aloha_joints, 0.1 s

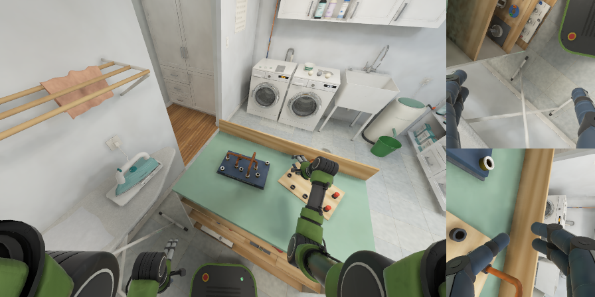R joints 25 14 99 11 -96 -28, 656 -396 1021, 86 10 -50, 49 5 87, 27, tips 0 -23 146, 12 21 147, -12 21 147. L joints 1 -53 141 0 -102 2, 181 224 912, 44 3 -90, -90 -5 -44, 126, tips 0 75 145, 12 -74 147, -12 -74 147. Torso joints 706. Base. Camera 111 2 1711, 68 2 -73, 4 -100 0
[0.025, -0.922, 2.465, 0.006, -1.783, 0.032, 1.00, 0.000, 0.075, 0.145, 0.012, -0.074, 0.147, -0.012, -0.074, 0.147, 0.435, 0.252, 1.722, 0.189, -1.669, -0.497, 0.21, 0.000, -0.023, 0.146, 0.012, 0.021, 0.147, -0.012, 0.021, 0.147, 0.706, 0.000, 0.000, 0.000]

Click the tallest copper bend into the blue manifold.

[0.025, -0.921, 2.465, 0.006, -1.783, 0.032, 1.00, 0.000, 0.075, 0.145, 0.012, -0.074, 0.147, -0.012, -0.074, 0.147, 0.448, 0.249, 1.735, 0.126, -1.655, -0.317, 0.21, 0.000, -0.022, 0.146, 0.012, 0.021, 0.147, -0.012, 0.021, 0.147, 0.706, 0.000, 0.000, 0.000]
